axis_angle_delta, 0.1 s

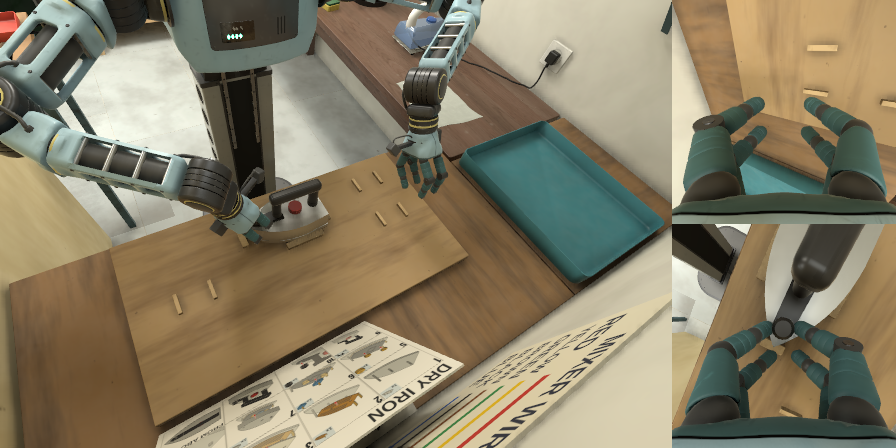R 414 -149 885, -16 31 -94, 89 46 0, 19, tips 19 -18 132, 19 17 131, -19 16 131, -19 -16 131. L 504 231 934, 42 0 -91, -91 0 -42, 40, tips 19 28 131, 19 -28 131, -19 -28 131, -19 28 131. Base. Camera 803 -249 1507, -42 36 -83, 49 86 13

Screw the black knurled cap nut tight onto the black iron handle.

right position: -1.0 -0.3 0.1; rotation: 0.00 0.00 -1.00 27.0; gripper: 0.2; thumb: 0.0 1.0 -0.5; index: 0.0 -1.4 -0.6; middle: 0.0 -1.3 -0.6; ring: 0.0 1.3 -0.6
left position: -0.1 -0.1 0.1; rotation: -0.82 -0.55 -0.17 0.1; gripper: 4.0; thumb: 0.0 0.0 0.0; index: 0.0 -0.1 0.0; middle: 0.0 -0.1 0.0; ring: 0.0 0.0 0.0
base: 0.0 0.0 0.0
